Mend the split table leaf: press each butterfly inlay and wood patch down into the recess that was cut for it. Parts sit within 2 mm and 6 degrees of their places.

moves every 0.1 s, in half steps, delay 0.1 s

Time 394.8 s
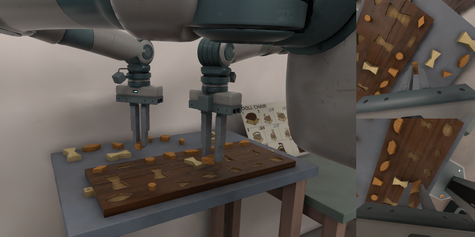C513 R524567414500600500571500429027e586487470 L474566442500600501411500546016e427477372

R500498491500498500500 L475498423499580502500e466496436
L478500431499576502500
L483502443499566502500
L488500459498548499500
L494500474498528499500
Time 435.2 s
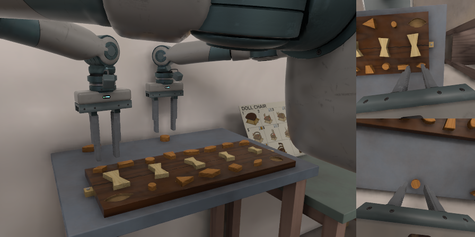C513 R491570493500600500410500456056e570492462 L456566419501600500416500446052e416475346

L435498626504498502515
L434498628
L436498629503498504500
L436500629
L436506625501498503500e555526604
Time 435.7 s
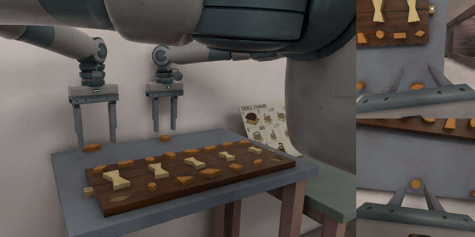C513 R491570493500600500410500456056e570492462 L443566445500600500417501445082e422476362

L443512610504498502500e555526597
L453518593504498502500
L469518563
L480514537
hold
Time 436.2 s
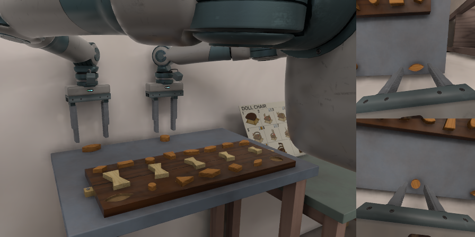C513 R491570493500600500410500456056e570491462 L432569464500600501417501444082e432481379

L497502505
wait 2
L503498499
hold
R504512497500500500492 L503510499500500500492
R504534497 L503534499
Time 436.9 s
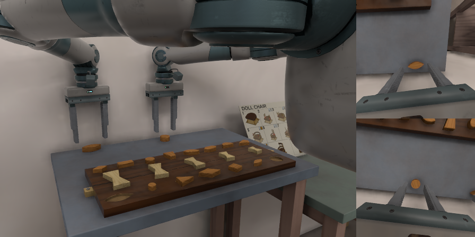C513 R491570493500600500410500456056e570492462 L431570466500600502417501444077e433482381

R504546497 L503546499500498500500
R503540499 L503540499
R504524497 L503522499
R504508497
R504500497500500500475 L504498497501500503475
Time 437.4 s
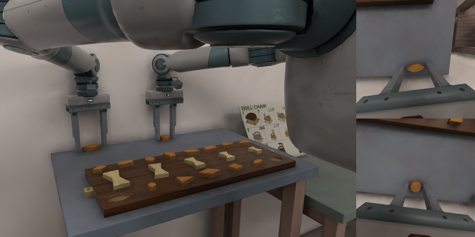C513 R491577493500600500410500456048e569496461 L431577466500600501418501443074e434486382

hold
L503496499500502500500
hold
R504486497 L503486499
R505466498 L504466497500502500500
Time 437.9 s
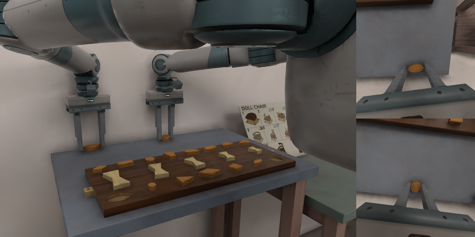C513 R491577493500600500410500456034e569496461 L431577466500600501417500444061e434486382

R520448488e522468518 L508448486500516500500
R543440471 L516440470500538500500
R574448451 L525448450500560500500e472466458
R599462433 L533460434500578500500
R616476423 L539476423500586500500
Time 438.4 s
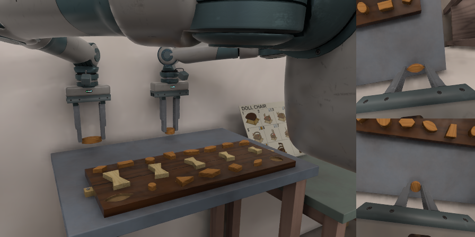C513 R499568488500600501410500456034e583489469 L434568460500600502405500468061e429480375

R621488417e628486545 L541488418500590500500
R623494414e621490537 L541494415500592500500e467492442
R625498415e612494528 L541496415498592499500
R625498415e610492523 L540496417498592499500
R627498416 L542498416498592499500
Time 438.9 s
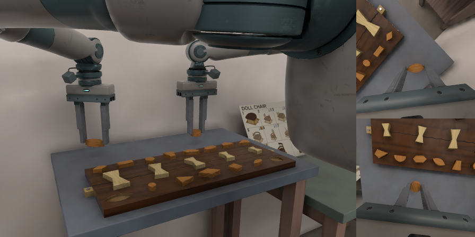C513 R523566472500600501410500456034e608486477 L442566444501600502405500530061e422477362

R625500415 L542500416500592500500
R625498415 L541498418500592500500
R625500415 L540498417500592500500e482498452
R624500416 L542498416498592499500e485496456
R622500415 L541498415500592500500e486496454
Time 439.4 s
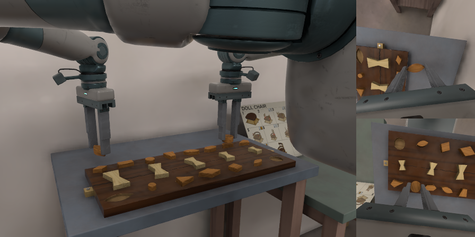C513 R545566457500600501410500456034e624485478 L449566429501600502436500577061e418478352

R622502415 L541498415500592500500e488498455
R615500421 L540498417500592500500
R601502429 L540498417500592500500
R578502447 L541498415498592499500
R550502465 L542498416498592499500
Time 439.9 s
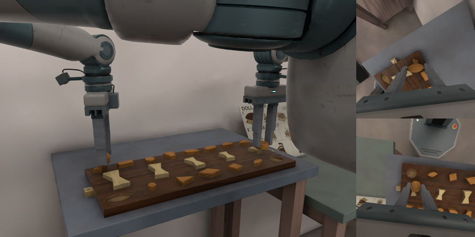C513 R569566441500600500410500456034e645486477 L458566411502600501501499600061e415478339

R528500481 L540498417498592499500
L540498417498592499500e492498460
L540500417500592500500e495496463
L541498415500592500500
L540500421500588500500
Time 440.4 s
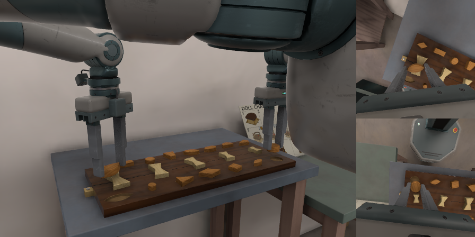C513 R572566439500600500410500456034e647486476 L465566396502600499556500583061e413478332

L534500432498582499500
L525502448498564499500
L518500466498542499500
L510500481500522500500
hold
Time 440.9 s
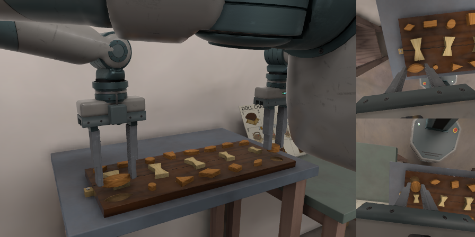C513 R572567439500600500410500456034e647486476 L471567385501600498588500548061e413478327

hold
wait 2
R511508492 L506506489
R518516487 L510514481
R519524485 L511522479
R515526490 L508526484500498500500
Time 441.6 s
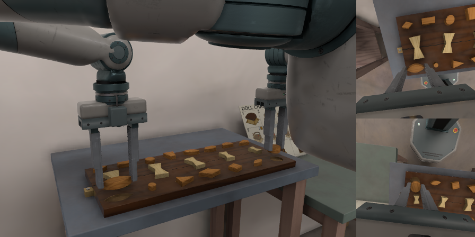C513 R573568438500600500410500456034e648488476 L471568383501600498588500547061e413480326

R508526493 L505526491
R504524497 L503524495
R503522499 L502522496
R503524499 L501522498
R504524500 L501522498
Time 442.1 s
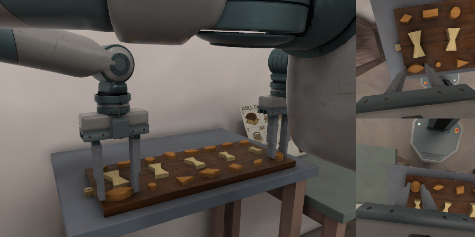C513 R575573437500600500410500456034e648491476 L472573381501600498588500548061e413482326

R504524500 L501526498
R504524500 L501522498
R504522500
R503512499 L501512498
R503504499 L503502499
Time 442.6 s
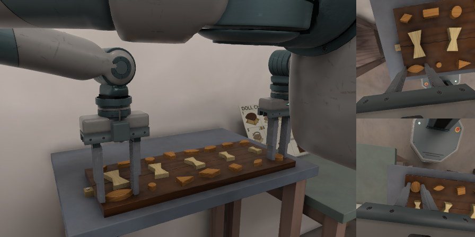C513 R575574437500600500410500456034e648492476 L472574381500600499588500548061e413483327

R503502499 L503500499
hold
hold
hold
R503500499500500500510 L503498499500500500510
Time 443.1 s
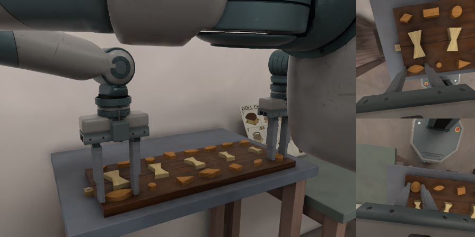C513 R575574437500600500410500456034e649492476 L472574381501600498588500548061e413483326

R503498499500500500508 L503498499500500500508
hold
R501492498 L503492499
R501476498 L501476498e501484498
R501460503e502468501 L499460502e500474496
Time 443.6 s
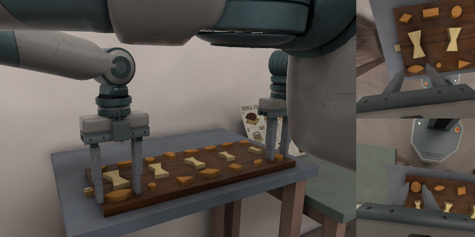C513 R575573437500600500410500456042e649491476 L472573381501600498588500548069e413482326

R496456520 L484456517
R492460541 L471460532
R486462565 L455460551
R482456581 L444454563502500501500
R482442590 L439442572
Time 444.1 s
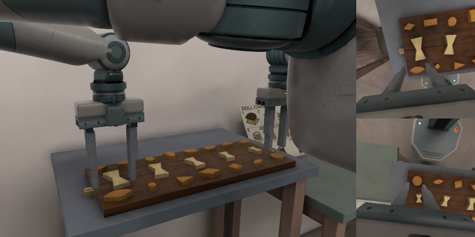C513 R573566442500600500410500456042e650486476 L468566385501600498588500548069e413478325

R482432590500500500518 L436432573
R485430580 L443432565504500502500e504464514
R486440565 L453440554
R490458544 L470456536
R495474527 L482472522
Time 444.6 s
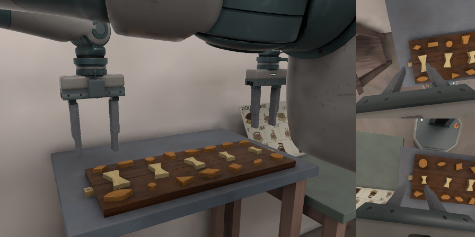C513 R569554459500600499410500456060e653478475 L456555399501600500588500548069e413472327

R498488512
L496494503
hold
hold
hold
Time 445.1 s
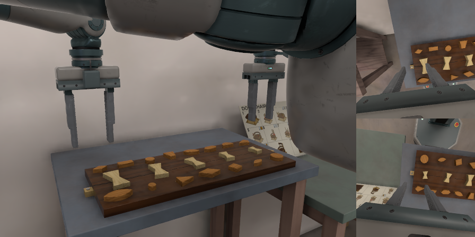C513 R569551463500600500410500456060e652477475 L454551402500600500588500548069e414471328

hold
hold
hold
R501500498
hold
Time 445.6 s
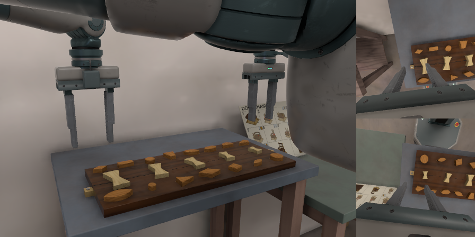C513 R569551463500600500410500456060e652477475 L454551402500600500588500548069e414471328

hold
hold
hold
hold
hold
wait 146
done
